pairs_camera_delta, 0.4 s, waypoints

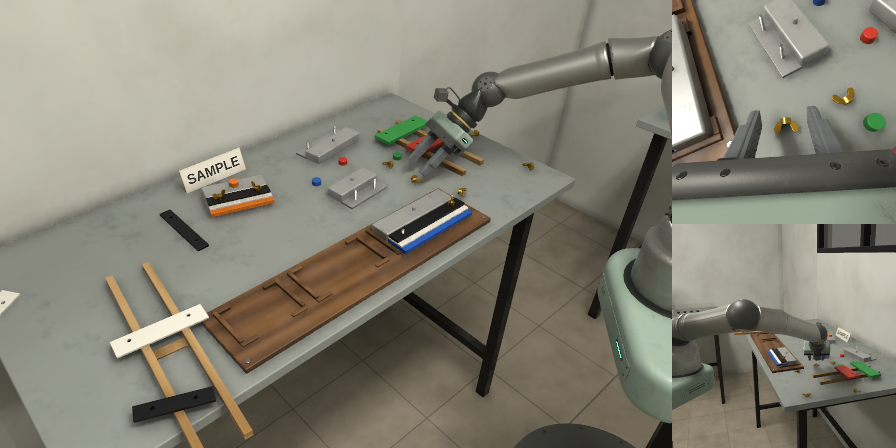R 192 -138 1362, -66 71 24, -35 -57 74, 48. Camera 768, 0 -79 -61

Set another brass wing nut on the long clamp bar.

position x=-1 y=+24 z=+18 grip=-1
